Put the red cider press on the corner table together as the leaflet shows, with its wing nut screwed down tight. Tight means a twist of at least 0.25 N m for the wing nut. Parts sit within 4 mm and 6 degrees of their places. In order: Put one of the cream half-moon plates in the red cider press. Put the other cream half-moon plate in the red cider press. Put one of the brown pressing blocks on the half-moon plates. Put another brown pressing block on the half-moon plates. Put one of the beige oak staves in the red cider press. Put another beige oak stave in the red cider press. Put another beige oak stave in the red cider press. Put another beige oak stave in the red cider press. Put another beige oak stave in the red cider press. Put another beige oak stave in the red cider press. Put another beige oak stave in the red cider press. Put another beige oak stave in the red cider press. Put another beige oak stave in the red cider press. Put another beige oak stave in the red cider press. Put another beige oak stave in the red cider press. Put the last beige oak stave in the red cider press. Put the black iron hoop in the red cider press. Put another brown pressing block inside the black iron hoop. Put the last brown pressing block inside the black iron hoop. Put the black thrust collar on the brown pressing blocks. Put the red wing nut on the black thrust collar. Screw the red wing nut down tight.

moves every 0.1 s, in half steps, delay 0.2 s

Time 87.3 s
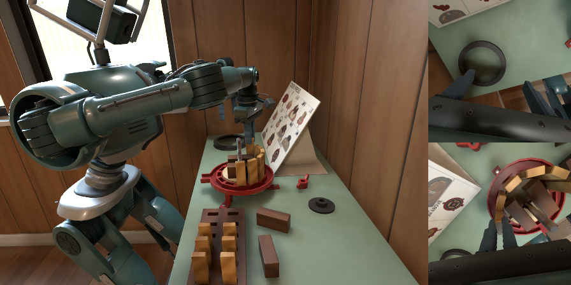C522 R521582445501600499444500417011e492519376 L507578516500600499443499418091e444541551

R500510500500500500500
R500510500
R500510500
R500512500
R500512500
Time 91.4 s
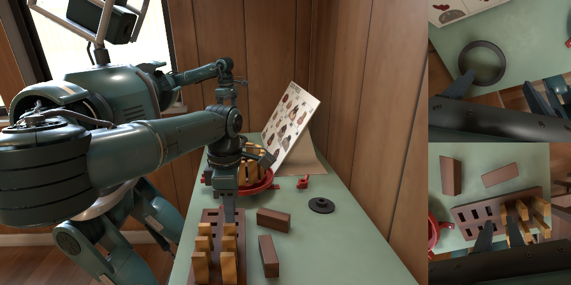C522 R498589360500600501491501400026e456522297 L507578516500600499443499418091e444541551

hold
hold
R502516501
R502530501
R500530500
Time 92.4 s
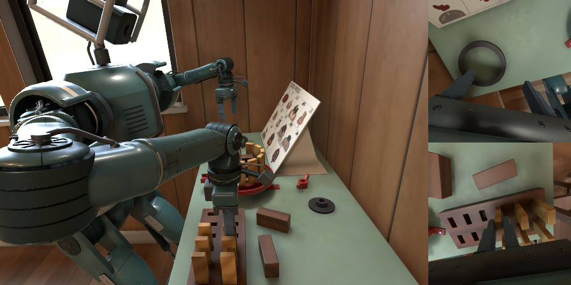C522 R498597358500600500491500400012e456525297 L507578516500600499443499418091e444541551

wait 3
R500474500
R500446500
R498432506
R499432519
R497448549500498500500e530468524
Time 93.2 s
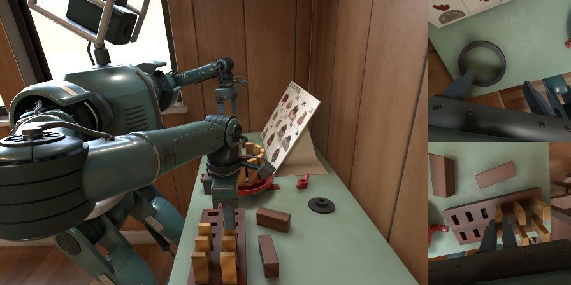C522 R498593358500600500491500400011e455523297 L507578516500600499443499418091e444541551

R496466583e557468545
R494472606
R492472619
R490472622
R491472621502498501500e567472596
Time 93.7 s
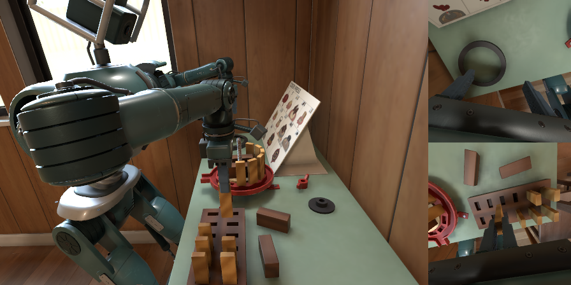C522 R497578375500600500491500400011e466515306 L507578516500600499443500418091e444541551

R492472622e558470602
R492470622
R498470621
R506472619501498498500
R519472619
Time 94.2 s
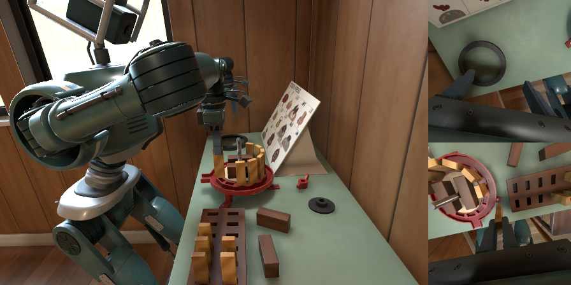C522 R494571405499600500492500400011e484507334 L507578516500600499443500418091e444541551

R535472613502498501500
R558480595
R575492575
R566520552
R545550529
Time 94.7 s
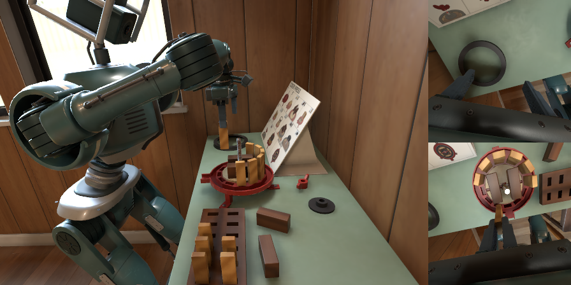C522 R502563440499600499493499400011e490506365 L507578516500600499443500418091e444541551

R526572511
R512580501
R503564500
R500540500
R501520498
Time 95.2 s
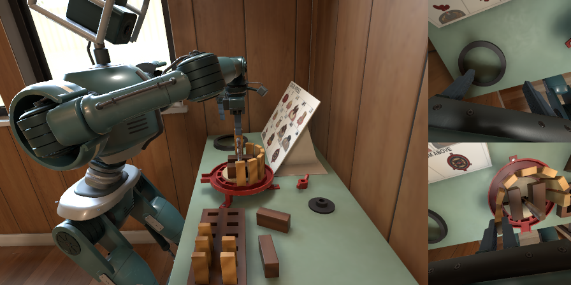C522 R512577448499600500493500400011e491515376 L507578516500600499443500418091e444541551

hold
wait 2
R500500500
R500502500
R500506500501500498500
R500510500
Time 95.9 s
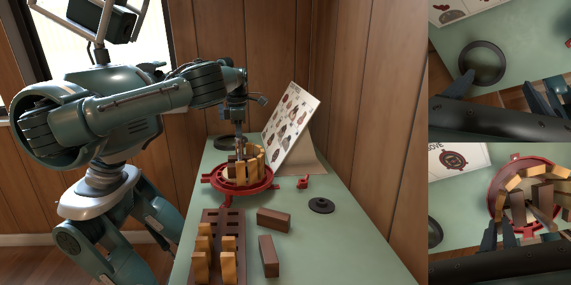C522 R512582448500600500494500400011e492518376 L507578516500600499443499418091e444541551

R500510500
R500510500e499496504
R500510500e499496504
R500510500e500502503
R500510500e502508501
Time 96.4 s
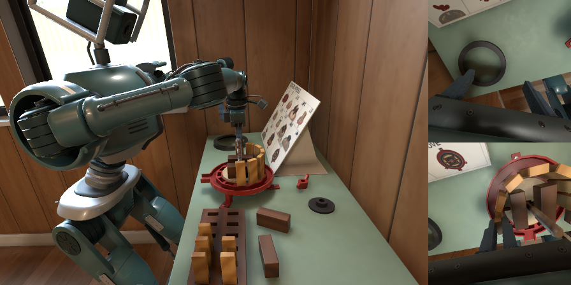C522 R512585448500600500494501400011e492518376 L507578516500600499443499418091e444541551

R500510500
R500508500
hold
hold
R500502500498500499510
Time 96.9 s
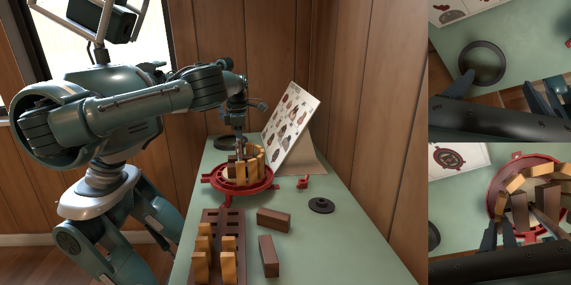C522 R512587448500600501494501400011e492520376 L507578516500600499443500418091e444541551

R500502500498500499509
R500500500500500500500
hold
R500496500
R500478500
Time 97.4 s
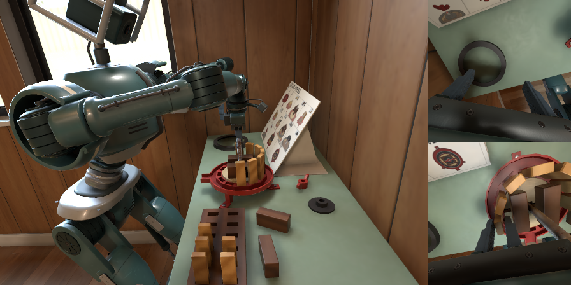C522 R512587448501600500494500400020e492520376 L507578516500600499443499418091e444541551

R498458499
R487458494
R473470486
R447488468
R422502450500500500506
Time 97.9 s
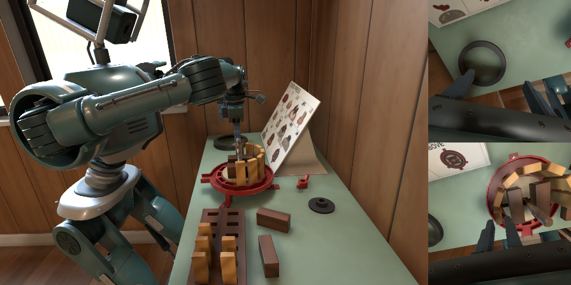C522 R510580447501600500494500400020e492516375 L507578516500600499443499418091e444541551

R421510425
R433514401
R450518384499502502500
R466516378e474494384
R478516375e462494380
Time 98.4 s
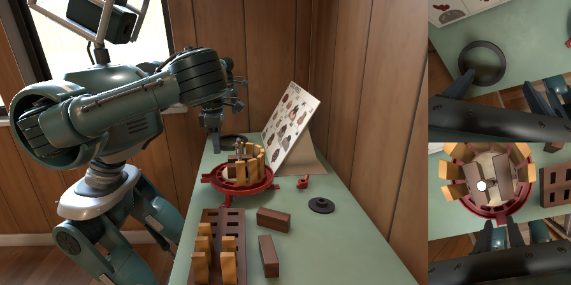C522 R492581427501600501494501400026e491511356 L507578516500600499443499418091e444541551

R485516372
R489516370499502502500
R491518371
R491516374e413514390
R490516375e402514399
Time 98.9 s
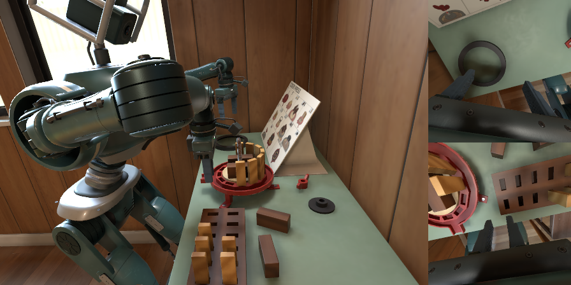C522 R487585392500600501492501400026e479512322 L507578516500600499443499418091e444541551

R490514385e401516415
R492514404e413516439
R494514435
R498512462
R500508483499502502500
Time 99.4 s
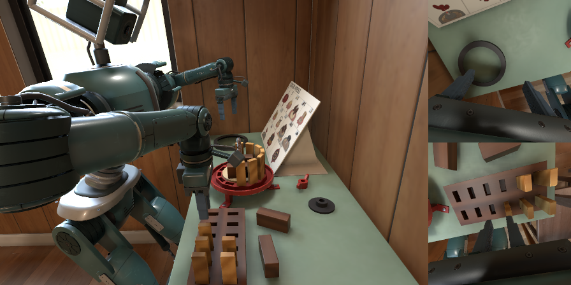C522 R485589364500600501492501400026e454517297 L507578516500600499443499418091e444541551

hold
R501500498
hold
R500500500
R500512500
R500526500500500497500
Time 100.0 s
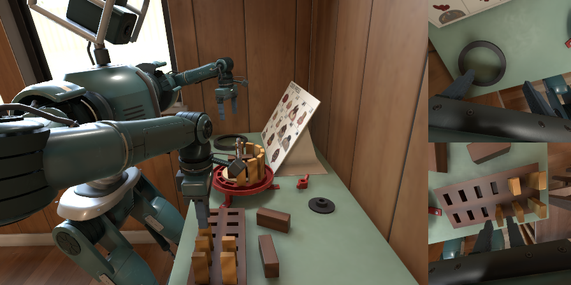C522 R484590359499600500491500400026e449518294 L507578516500600499443499418091e444541551

R500530500
R498524499498500499474
R500516500
R500508500
hold
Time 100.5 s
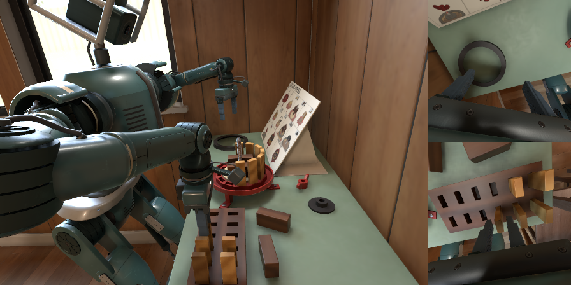C522 R484596359501600500491500400026e450521294 L507578516500600499443499418091e444541551

hold
hold
hold
R500474500
R500444503
R501430508502498501500
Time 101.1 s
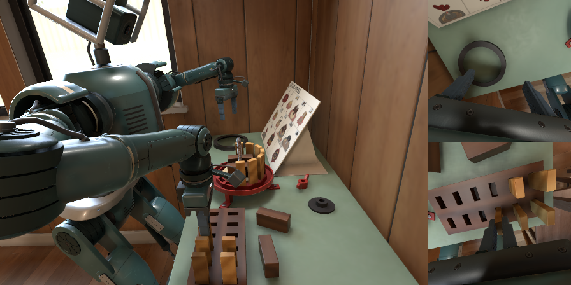C522 R484597359501600500491500400011e451521294 L507578516500600499443499418091e444541551

R503430520502496501500e505462511
R512442550500492500500e541458532
R519454584500484500500e576460556
R524460605500480500500e591462576
R525460613502480501500e589464589
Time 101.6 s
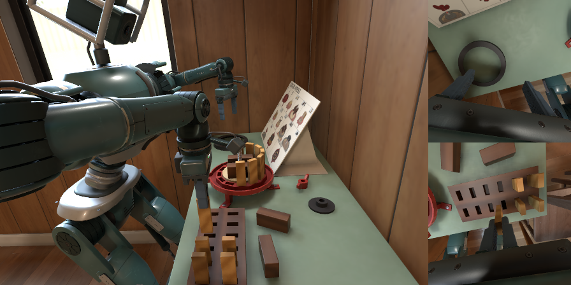C522 R485580365501600500495500400011e453512297 L507577516500600499443500418091e444541551

R525462618502478501500
R526466619502478501500
R527472622501478498500
R527478622501478498500e554486611
R527484622502478501500e543490613
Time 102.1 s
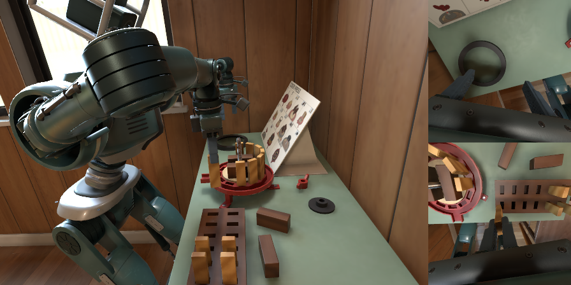C522 R492569396500600500515500401011e477504323 L507578516500600499443500418091e444541551

R527490622502478501500
R528496620501478498500
R528502617501480498500
R524518598501484498500
R518536571501486498500
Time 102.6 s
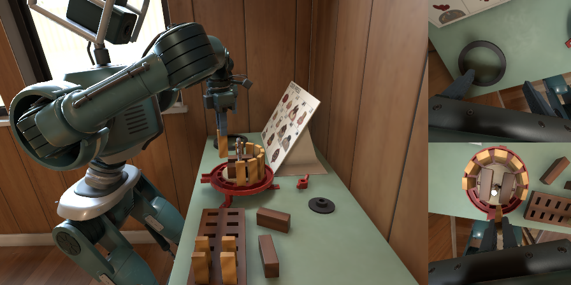C522 R499566430499600500535500406011e488503355 L507578516500600499443500418091e444541551

R512556538
R508568510
R506558499
R503540500
R500520500
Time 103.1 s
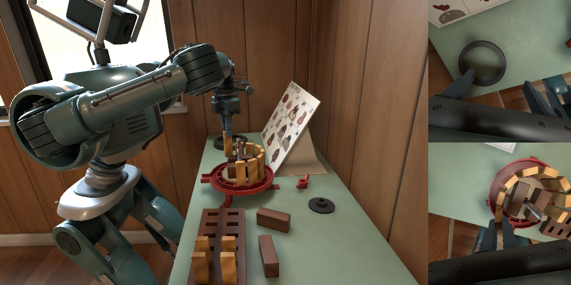C522 R503575447500600500545500410011e491511373 L507578516500600499443500418091e444541551

hold
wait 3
R501500498
R501502498
R500506500
R500510500
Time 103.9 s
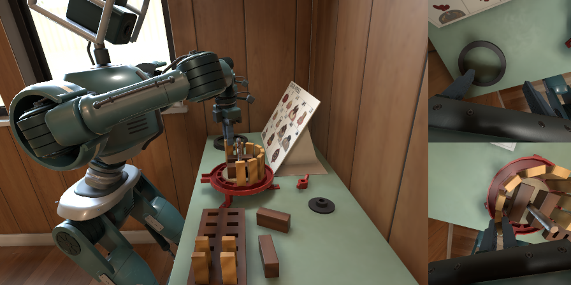C522 R503582447500600500544500410011e491514373 L507578516500600499443499418091e444541551

R500510500498500499500
R500510500
R500510500
R500512500
R500512500
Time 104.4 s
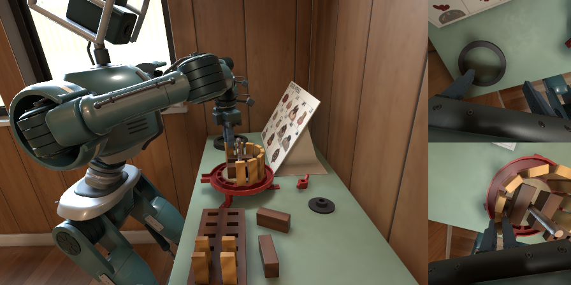C522 R503585447500600500544499410011e492515373 L507578516500600499443499418091e444541551

R500510500
R500508500
hold
hold
R501502498500500500510
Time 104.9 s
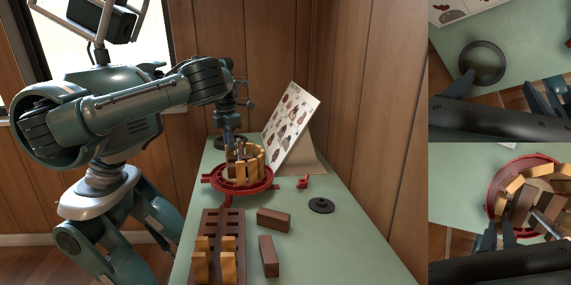C522 R503587447500600500544500410011e492516374 L507578516500600499443499418091e444541551

R501502498500500500509
R500500500
hold
R500496500
R500476500e495478497
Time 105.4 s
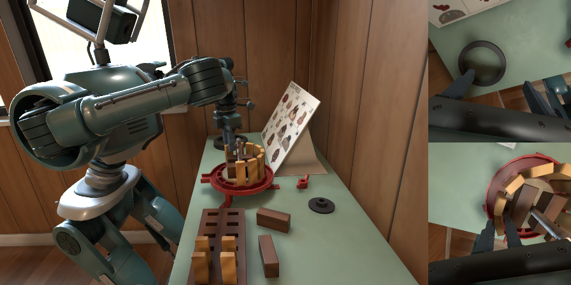C522 R503587447500600500544499410020e492516373 L507578516500600499443499418091e444541551

R498456499e493468495
R495458489500502500500e496476485
R494474471500504500500
R486492436500510500500
R478504406500516500506
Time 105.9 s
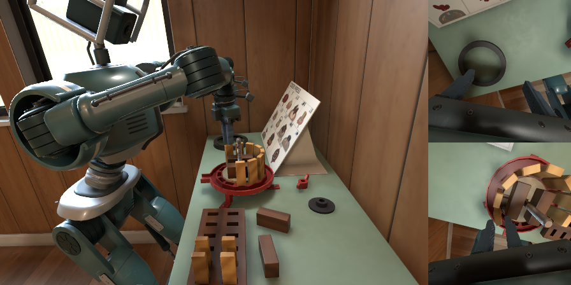C522 R503580445501600500543499410020e491511372 L507578516500600499443499418091e444541551

R473512386500518500500
R473514378500520500500
R475514375499520502500e468490382
R479514373499520502500e457494384
R485516372499520502500e447502384
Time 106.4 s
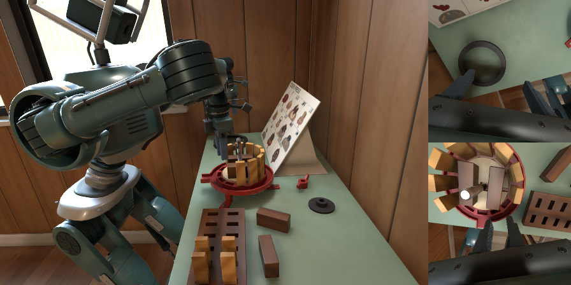C522 R496581416501600500529500404026e489508346 L507578516500600499443499418091e444541551

R491516371500520500500e436508386
R499514372500520500500e427510395
R504514373499520502500e420516405
R509516372499520502500e415520416
R513514374499520502500e414520427
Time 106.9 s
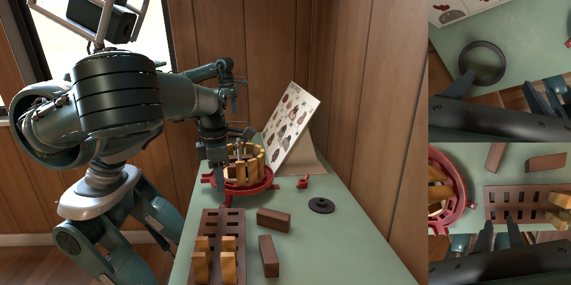C522 R494585381500600501510501400026e472509314 L507578516500600499443499418091e444541551

R512512389499518502500e426518445
R510512406499514502500
R507512434498510499500
R505512462498506499500
R503508482
